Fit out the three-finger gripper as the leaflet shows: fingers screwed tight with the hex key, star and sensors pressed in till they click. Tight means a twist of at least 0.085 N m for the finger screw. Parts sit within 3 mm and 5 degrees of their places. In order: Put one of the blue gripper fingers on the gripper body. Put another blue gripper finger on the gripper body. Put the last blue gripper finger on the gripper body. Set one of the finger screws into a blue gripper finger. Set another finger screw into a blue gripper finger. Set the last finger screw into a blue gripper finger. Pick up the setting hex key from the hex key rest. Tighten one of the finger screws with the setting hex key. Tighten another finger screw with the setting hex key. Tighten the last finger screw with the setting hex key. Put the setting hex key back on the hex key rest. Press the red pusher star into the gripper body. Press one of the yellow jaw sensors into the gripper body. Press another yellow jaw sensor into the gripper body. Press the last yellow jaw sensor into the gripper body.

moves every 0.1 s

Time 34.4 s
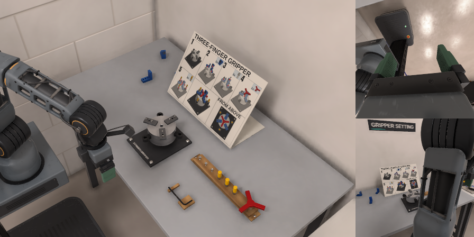C546 R443720418499600500559501419094e369654455

hold
R500498500
R500492500e500492500
R500484500e500483500
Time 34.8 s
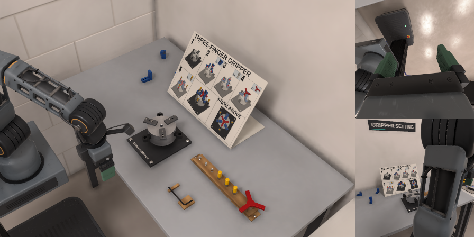C546 R443718418499600500559501419094e369653455

R500477500e500478500
R500473500e499478500
R500474500e499479500
R500479500e500480500
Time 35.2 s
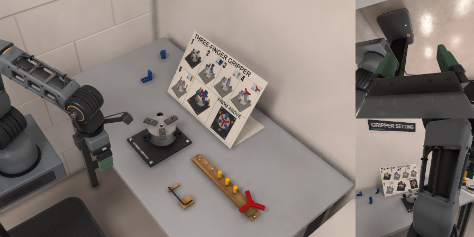C546 R443707418499600500559501419094e368643455

R500481500e500480500
R500481500e500479500
R500480500e500479500
R500481500e501479500
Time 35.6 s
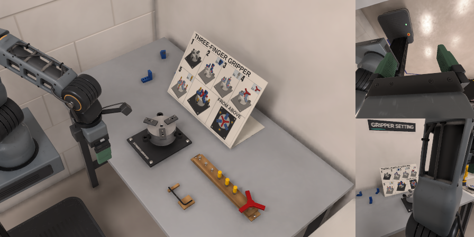C546 R443699418499600500559501419094e369634455

R500486500e501479499
R500494500
hold
hold
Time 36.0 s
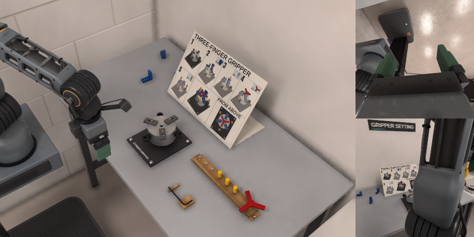C546 R443696418499600500559501419094e369629455

hold
hold
hold
B506500503
B516500509
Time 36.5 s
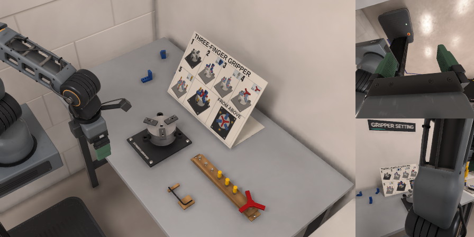C546 R443696418499600500559501419094e370629455

B528500517
B540501524
R501500501 B550501530
B557502533
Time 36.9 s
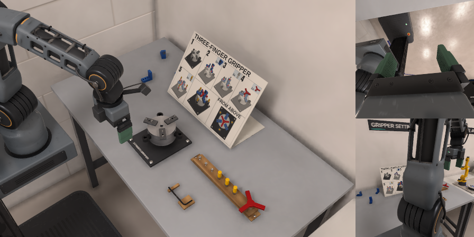C546 R455696432500600500563501423094e382629467

B561502535
B564502537
R500500501 B564502536
B561502535
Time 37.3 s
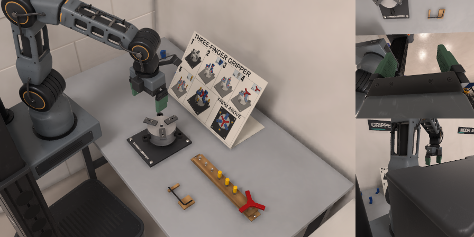C546 R481696465499600500572501431094e401629487

B556502531
B547501526
B538501521
B527501515
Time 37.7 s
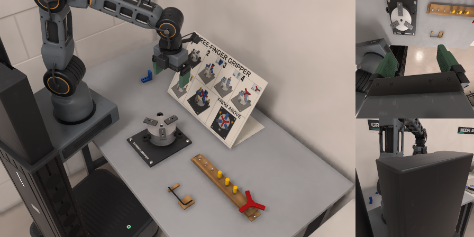C546 R496696489499600500578501437094e415629505

B515500508
R499499498
hold
hold
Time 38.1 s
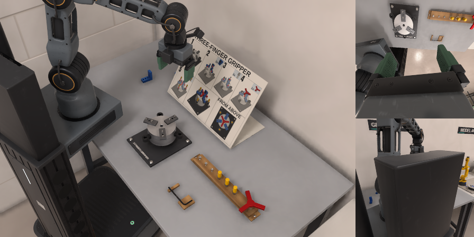C546 R498696493499600500579501438094e417629508

hold
R498498507500501500462
R494499515
R490511528500502500500
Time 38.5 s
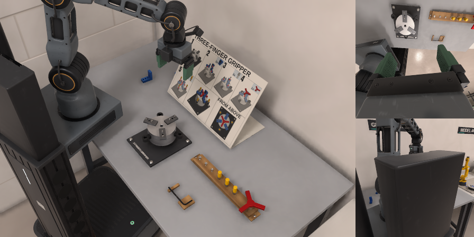C546 R497695496499600500578501437094e415629509

R487526537500504500500
R485534543500505500500
R484535544501505500500
R484536545501505500500
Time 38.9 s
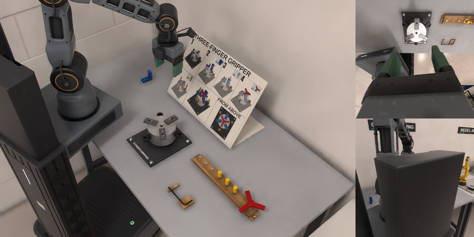C546 R491708513499600499574500432067e412629510

R484536544501504500500
R484536544501504500500
R484536544501505500500
R484536545501505500500
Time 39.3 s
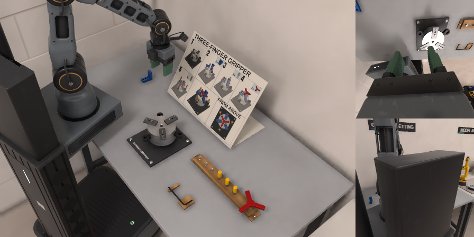C546 R485722530499600500570500428056e416629513

R484535545501505500500
R484535544501505500500
R485536544501504500500
R485536545501504500500
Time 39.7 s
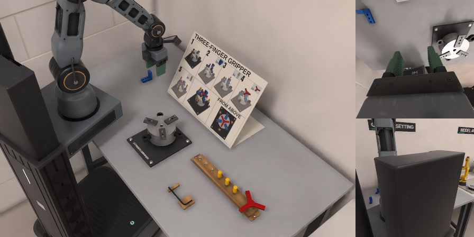C546 R478740552499600500564500423056e426632521

R485536545501505500500
R484536544501505500500
R484536545501505500500
R485536545501505500500
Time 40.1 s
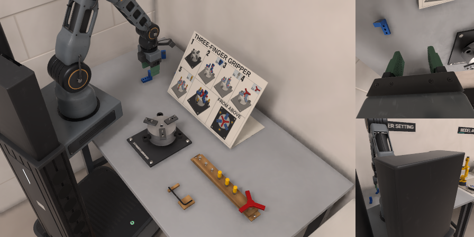C546 R471756572500600499558500418056e434638536

R485536545501504500500
R486535543501504500500
R486532540501504500500
R489525532500503500500
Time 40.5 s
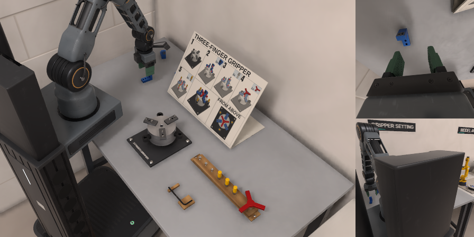C546 R465771590500600499552500415056e438650553

R493517522501502500500
R497509512501502500500
hold
hold
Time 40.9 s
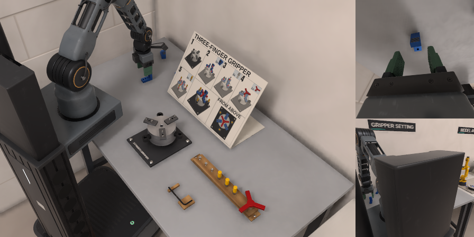C546 R463775596500600500550500413056e438654559

hold
hold
hold
R501500500
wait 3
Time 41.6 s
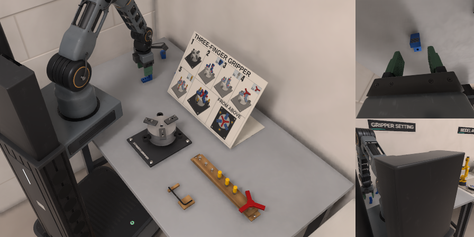C546 R463775596500600500550500413056e438654558

R502507500500499500488
R504515500
R505521500
R505522500500499499500
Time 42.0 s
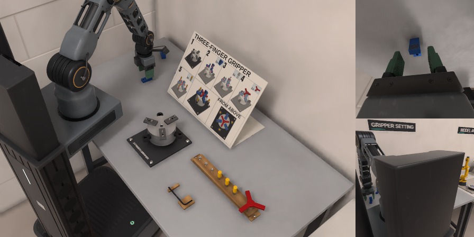C546 R465781596500600500551500414056e441658561

R504520500
R503515500
R502508500
hold
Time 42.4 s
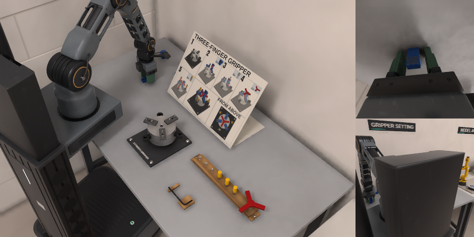C546 R466788596500600500552499414044e443663564

hold
R500500500500500500460
R500500500500500500460
R500500500500500500460
R500500500500500500460
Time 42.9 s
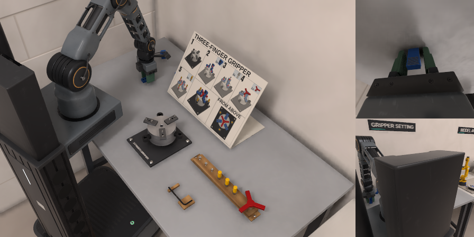C546 R466788596501600500552499414033e443663564

hold
hold
hold
hold
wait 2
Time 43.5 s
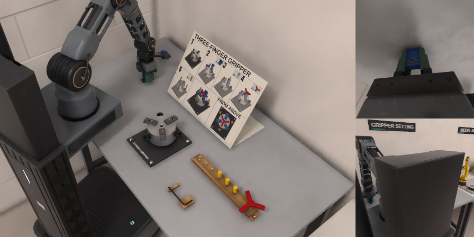C546 R466788596500600500552499414022e443663564

R501489496501498500500
R502479488500496500500
R505477470500491500500
R508482453500485500500
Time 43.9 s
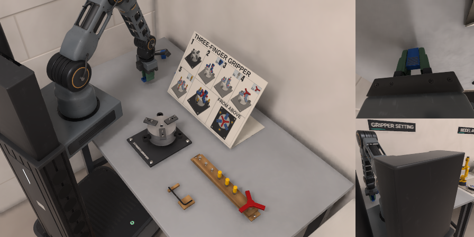C546 R468780587500600500561500420022e443656558

R511483444500483500500
R510483442499482500500
R510484442499482500500
R510484442499482500500
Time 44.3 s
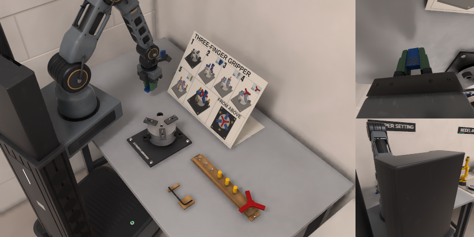C546 R471774565500600501577501437022e445647543

R511484442499481499500
R511484443499482499500
R511484442499482500500
R511484442499482500500
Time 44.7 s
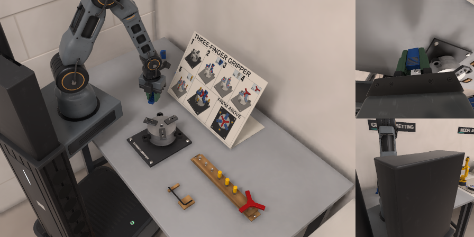C546 R476766537500600501593501463022e444640526

R511484442499481500500
R510484441498481500500
R511484441498482499500
R511484442499482500500
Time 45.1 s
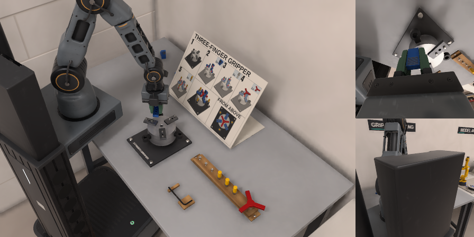C546 R480759512500600501600500490022e439636512

R511484444499482500500
R511488448499483500500
R507500464498489500500
R504511481499495500500
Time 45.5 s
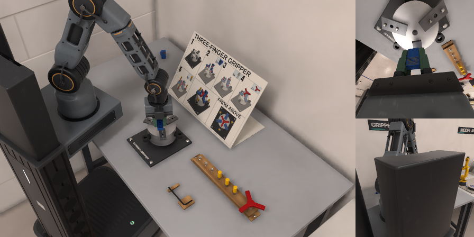C546 R483756494500600501600500510022e438635503

R502510494499498500500
hold
R500500500
hold
hold
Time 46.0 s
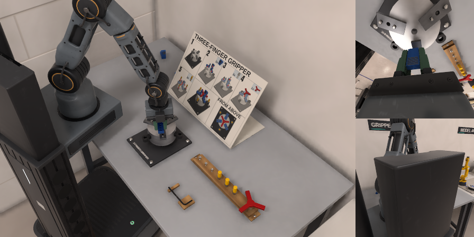C546 R484758492500600500599500511022e440636502

R503506499
R506512499501499500500
R505510499
R502503499500500500500
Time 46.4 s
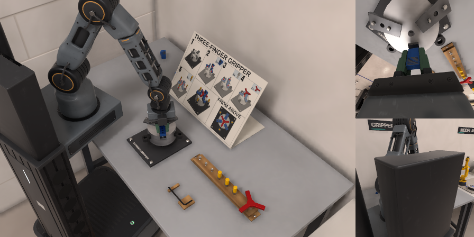C546 R485762492500600501599500512022e444639501

hold
hold
hold
R499501501
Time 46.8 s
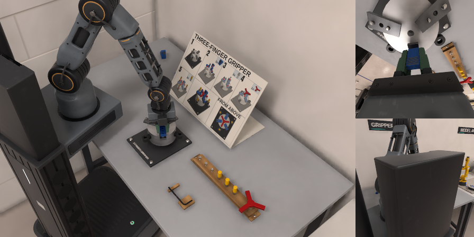C546 R485762492500600501599500512022e444639501

R499503501
R500504501
R500504500
R500505500
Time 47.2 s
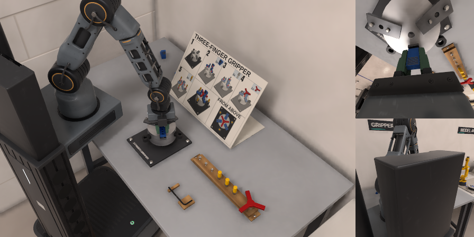C546 R485763492500600501599500512022e446639501

R500505500
hold
hold
R500500500
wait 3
R500500500500500500514
hold
hold
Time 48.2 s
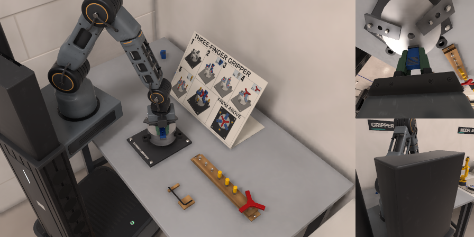C546 R485764492500600501599500512022e447640501

hold
hold
hold
R500496500
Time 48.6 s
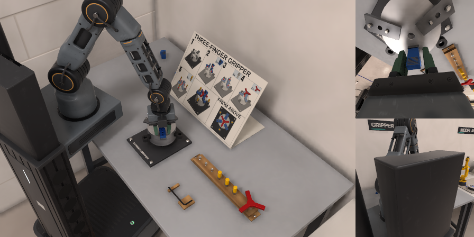C546 R485764492500600501599500512036e447640501

R500485500
R500471501
R500456502
R500455511500500500520
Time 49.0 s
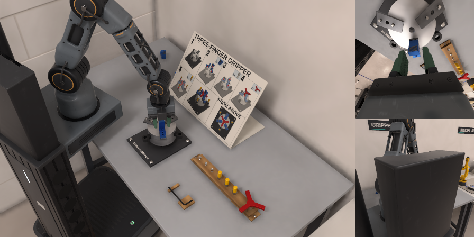C546 R485752492500600501599500512036e436634503

R499470530
R499489548
R499503557500499501500
R498512559
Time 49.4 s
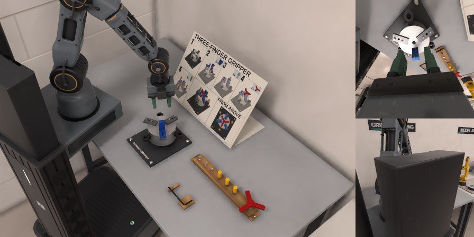C546 R485745510500600500599500512047e429632510

R498515561501499500500
R498515561
R497515561
R498515561
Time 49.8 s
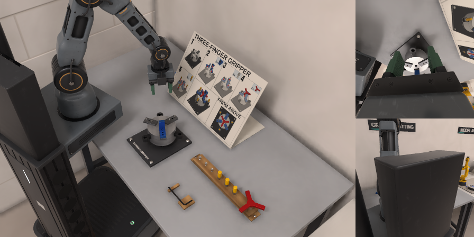C546 R484751533500600499599500513056e435634520

R498515561501499500500
R498515561
R498515562
R498515561
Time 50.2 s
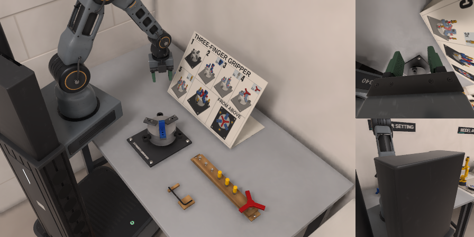C546 R484757562500600499599500514056e441640533

R497515561501499500500
R497515561
R498515561
R498516562501499500500
